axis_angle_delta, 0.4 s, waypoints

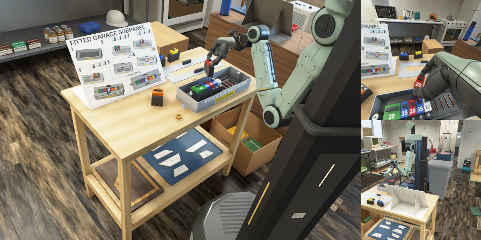R 487 250 168, -6 50 -87, 99 12 0, 23, tips 19 27 148, 20 84 150, 8 54 76, -13 52 68. Base. Camera -681 572 797, 75 -14 -64, -9 -99 10

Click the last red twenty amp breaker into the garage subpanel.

position: 0.0 -6.0 -0.2; rotation: 0.01 -0.02 1.00 25.1; gripper: 0.8; thumb: 0.2 2.3 -0.6; index: 0.3 -2.3 -0.6; middle: 0.0 0.0 0.1; ring: 0.0 0.0 0.0
base: 0.0 0.0 0.0
